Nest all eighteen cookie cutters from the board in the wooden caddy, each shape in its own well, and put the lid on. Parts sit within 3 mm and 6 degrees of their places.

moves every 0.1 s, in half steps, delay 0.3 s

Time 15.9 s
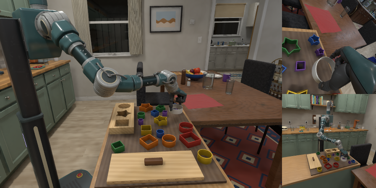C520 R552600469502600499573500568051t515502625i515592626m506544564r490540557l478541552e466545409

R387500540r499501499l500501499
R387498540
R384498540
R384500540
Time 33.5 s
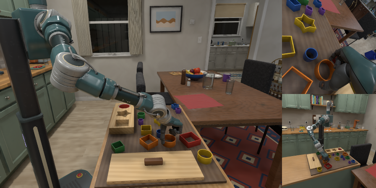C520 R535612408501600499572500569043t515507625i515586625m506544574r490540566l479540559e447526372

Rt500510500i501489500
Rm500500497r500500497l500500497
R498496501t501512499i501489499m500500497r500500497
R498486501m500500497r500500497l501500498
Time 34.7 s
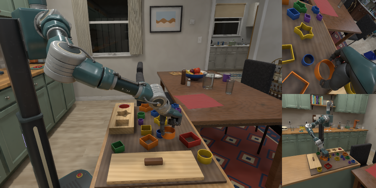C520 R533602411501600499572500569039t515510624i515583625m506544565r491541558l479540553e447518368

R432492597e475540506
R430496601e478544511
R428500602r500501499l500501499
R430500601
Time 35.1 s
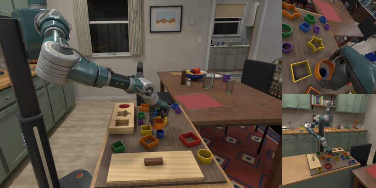C520 R521599427501600499572500569039t515510624i515583625m506545563r490541557l479541552e442518366

R430500601
R430500601
R430500601
R430500601
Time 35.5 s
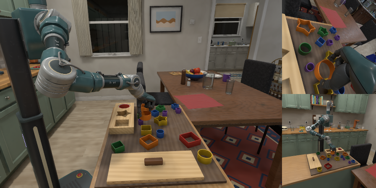C520 R507599449502600499573500569040t515510624i515583625m506545563r490542556l478542551e437530370

R429502599
R429504599
R431506598
R437506589
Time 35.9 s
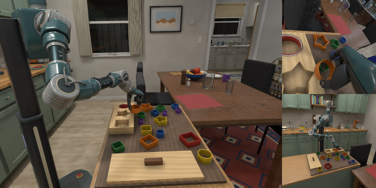C520 R492599471502600499573500569040t515510624i515583625m506545563r490542556l478542551e433545380

R446504577
R460502554
R474502534
R486502515
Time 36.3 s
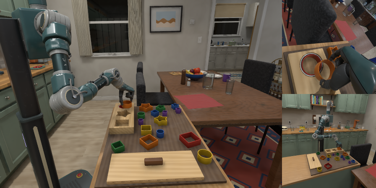C520 R478600491502600499573500569040t515510624i515583625m506545563r490542556l478542551e429559396

hold
hold
hold
hold
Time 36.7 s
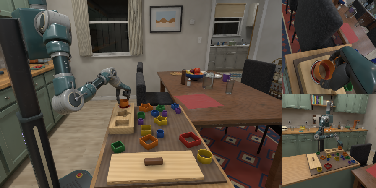C520 R474601497501600499573500569040t515510624i515583625m506545563r490542556l478542551e426564404

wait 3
R500502500
R503504501
R503506501
R498510501
R496516500
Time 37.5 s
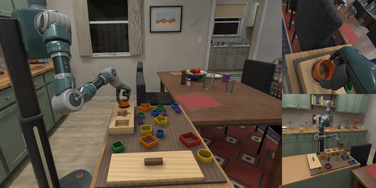C520 R474601497501600499573500569040t515510624i515583625m506545563r490542556l478542551e426564404

R496520500
R497522502
R498520504
hold
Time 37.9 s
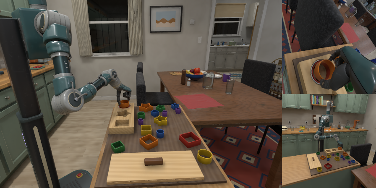C520 R474603497501600499573500569040t515510624i515583625m506545563r490542556l478542551e426564404

hold
hold
hold
Rt500509500i500491500r500501500
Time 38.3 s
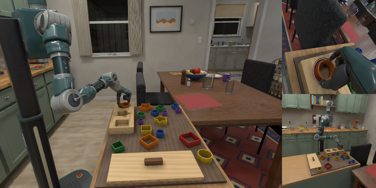C520 R474607498501600499573500569040t515510624i515583625m506545563r490542556l478542551e425564404

Rt500503500i500497500r500501500
Rt500499500i500501500r500499500
Rt500499500i500501500r500499500
R497490499t500498500i500502500
R499480498t500499500i500501500
R510478485500504500500t500498500i500501500
R525480468500508500500t500499500i500501500m500499503r500499502l500499501
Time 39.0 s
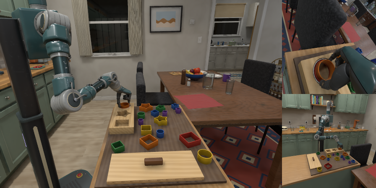C520 R474607498501600499573500569042t515508624i515585626m506545563r490542556l478542551e425564404

R543484444500514500500m500499506r500499504l501497503
R558490425500520500500i500501500l500499504
R567494413500524500500m500500506r500499506l500499503
R571496408499524498500m500500506l500499506
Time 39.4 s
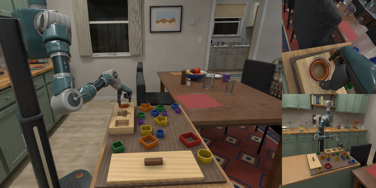C520 R477603494501600499575500567044t515507625i515586626m506545563r490542556l478542551e426563402

R572498407499524498500r500500504
R574500406500524500500m500500503r500500502
R574500406500526500500r500500502
R574500406499526498500r500500502e510474470
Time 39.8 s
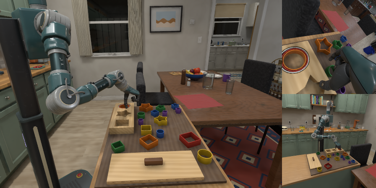C520 R491601476501600499584500554044t515506625i515587626m506544571r490540562l478540556e427557392

R574500406499524498500
R574500406499524498500
R573500404499526498500
R571500405499526498500
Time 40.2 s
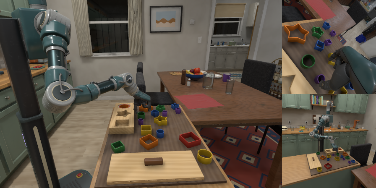C520 R507602456501600499593500537044t515506625i515587626m506544574r490540565l478539559e428551385

R572500407499524498500
R575500408500524500500
R574502406500524500500
R574504406499524498500
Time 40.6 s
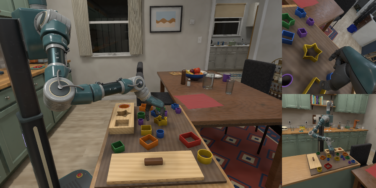C520 R523602435501600499598499519044t515506625i515587626m506544574r490540566l478539559e431548382

R572506407497526499500
R572506407499526498500e552484513
R572506407499524498500
R571506408499524498500
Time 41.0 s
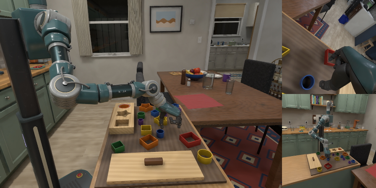C520 R540602414501600499600499501044t515506625i515587626m506544574r490540566l478539559e438545382

R567506418499522498500
R555506429497520499500
R539502448497514499500
R525500468499508498500
